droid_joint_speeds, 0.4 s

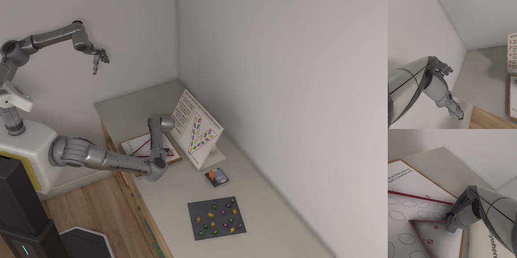R joints 28 50 -28 89 69 -58 -21, 673 -360 35, 0 0 -100, 73 69 0, 1, tips 18 38 122, 19 63 124, 7 47 74, -11 44 66. L joints 110 34 -70 72 -103 87 -119, 672 -54 492, 0 0 -100, -100 0 0, 104, tips 9 10 133, 25 -112 135, 6 -113 135, -11 -113 131. Torso joints 772. Base. Camera -747 -995 1547, 70 20 -68, 29 -96 1

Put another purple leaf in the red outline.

[0.01, 0.01, 0.00, 0.01, 0.01, -0.01, 0.01, 0.98, -0.002, -0.014, 0.004, -0.002, 0.013, 0.004, 0.000, 0.000, 0.000, 0.000, 0.000, 0.000, 0.00, 0.00, 0.00, 0.00, 0.00, 0.00, 0.00, 0.00, 0.000, 0.000, 0.000, 0.000, 0.000, 0.000, 0.000, 0.000, 0.000, 0.000, 0.000, 0.000, 0.000, 0.000, 0.000, 0.000]
